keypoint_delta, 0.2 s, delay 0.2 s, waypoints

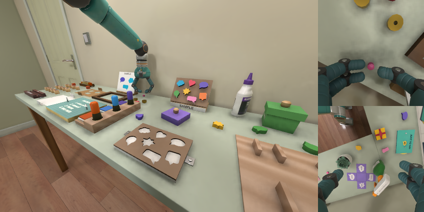R 450 -106 -197, 0 100 0, 73 0 68, 100, tips 0 -59 146, 12 58 146, -12 58 147. L -93 174 616, 0 100 0, -100 0 1, 19, tips 0 19 130, 12 -17 131, -12 -17 131. Base. Head 49 23. Camera 199, 0 39 92, 100 0 0

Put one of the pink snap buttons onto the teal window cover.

R501500500495499498502500504t500500500i500500500m500500500 L501522500506500500498500500t500500500i500501499m500501499 B500500500
